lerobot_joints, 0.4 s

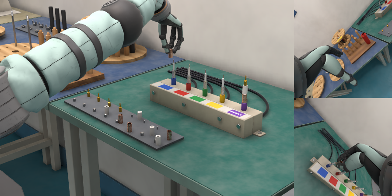R joints 118 26 -90 46 -117 77 -152, 718 -12 157, -1 0 -100, 100 0 -1, 4, tips 13 30 104, 20 45 106, 5 47 105. L joints -14 93 74 107 140 -122 61, 373 467 290, 0 0 -100, -100 0 0, 81, tips 13 10 103, 18 -89 104, 3 -90 105. Torso joints 164. Base. Camera -185 -946 544, 61 70 -38, 75 -66 -2
{"right_j1.pos": 118.4, "right_j2.pos": 25.6, "right_j3.pos": -89.7, "right_j4.pos": 45.6, "right_j5.pos": -117.0, "right_j6.pos": 77.4, "right_j7.pos": -152.2, "right_grip.pos": 4, "right_thumb_x.pos": 12.7, "right_thumb_y.pos": 29.7, "right_thumb_z.pos": 104.1, "right_index_x.pos": 20.2, "right_index_y.pos": 44.8, "right_index_z.pos": 105.6, "right_middle_x.pos": 4.7, "right_middle_y.pos": 47.1, "right_middle_z.pos": 105.1, "left_j1.pos": -14.0, "left_j2.pos": 93.1, "left_j3.pos": 74.5, "left_j4.pos": 106.9, "left_j5.pos": 140.1, "left_j6.pos": -122.5, "left_j7.pos": 60.8, "left_grip.pos": 100, "left_thumb_x.pos": 12.7, "left_thumb_y.pos": 10.3, "left_thumb_z.pos": 103.3, "left_index_x.pos": 17.8, "left_index_y.pos": -89.0, "left_index_z.pos": 104.3, "left_middle_x.pos": 3.5, "left_middle_y.pos": -89.5, "left_middle_z.pos": 105.2, "t1.pos": 163.9, "forward.pos": 0.0, "left.pos": 0.0, "turn_left.pos": 0.0}

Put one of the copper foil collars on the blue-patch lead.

{"right_j1.pos": 117.5, "right_j2.pos": 22.1, "right_j3.pos": -89.2, "right_j4.pos": 37.9, "right_j5.pos": -116.1, "right_j6.pos": 75.9, "right_j7.pos": -155.9, "right_grip.pos": 0, "right_thumb_x.pos": 13.6, "right_thumb_y.pos": 36.3, "right_thumb_z.pos": 102.6, "right_index_x.pos": 19.3, "right_index_y.pos": 41.5, "right_index_z.pos": 104.5, "right_middle_x.pos": 4.7, "right_middle_y.pos": 43.5, "right_middle_z.pos": 103.6, "left_j1.pos": -14.0, "left_j2.pos": 93.1, "left_j3.pos": 74.5, "left_j4.pos": 106.9, "left_j5.pos": 140.1, "left_j6.pos": -122.4, "left_j7.pos": 60.8, "left_grip.pos": 100, "left_thumb_x.pos": 12.7, "left_thumb_y.pos": 10.3, "left_thumb_z.pos": 103.3, "left_index_x.pos": 17.8, "left_index_y.pos": -89.0, "left_index_z.pos": 104.3, "left_middle_x.pos": 3.5, "left_middle_y.pos": -89.5, "left_middle_z.pos": 105.2, "t1.pos": 163.9, "forward.pos": -0.1, "left.pos": 0.2, "turn_left.pos": 0.0}
